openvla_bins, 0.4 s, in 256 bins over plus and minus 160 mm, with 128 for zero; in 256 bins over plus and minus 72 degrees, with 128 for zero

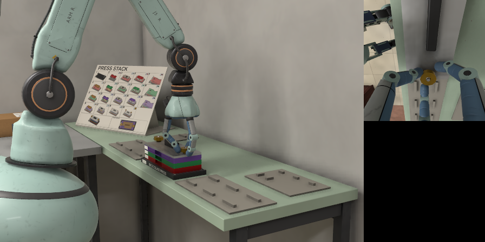R 2 77 1274, 1 98 18, 100 -1 0, 34, tips 0 -11 145, 28 14 146, -28 17 147. Base. Camera 374, -2 -98 -17

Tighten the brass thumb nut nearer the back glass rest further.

128 128 128 128 166 135 62 128 127 136 128 128 128 128 128 128 128 128 128
